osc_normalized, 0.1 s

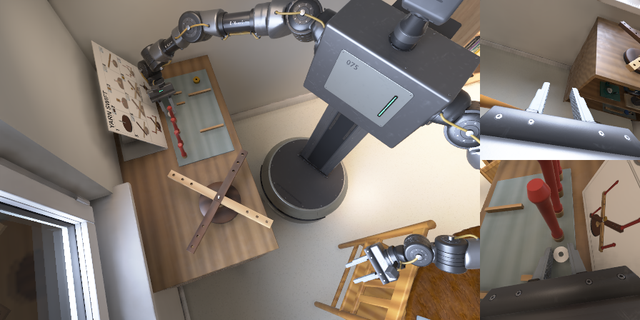R 421 -617 27, 23 63 -74, 94 -34 0, 29. L 466 342 151, 68 -31 -67, -42 -91 0, 41. Base. Camera 729 47 1142, -29 -23 -93, -67 75 2

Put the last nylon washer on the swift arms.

[0.065, -0.023, 0.105, -0.003, 0.001, -0.028, 1.00, 0.000, 0.000, 0.000, 0.000, 0.000, 0.000, 0.26, 0.000, 0.000, 0.000]
